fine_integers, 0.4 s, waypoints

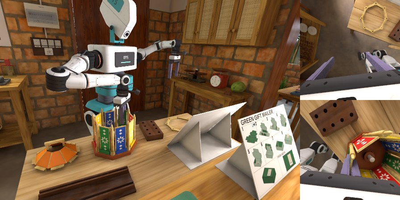R 306 -215 96, -1 -1 -100, 30 -95 0, 4. L 350 375 300, 0 0 -100, 0 -100 0, 128. Base. Camera 849 -808 538, -48 80 -35, 84 53 6
30647,-21461,9616,30993,4731,-224,441,34987,37487,29998,31413,4,3,12800,0,0,0

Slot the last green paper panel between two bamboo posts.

30585,-21476,8917,31000,4730,-189,41,34976,37478,30022,31413,5,3,12800,-50,-1,2
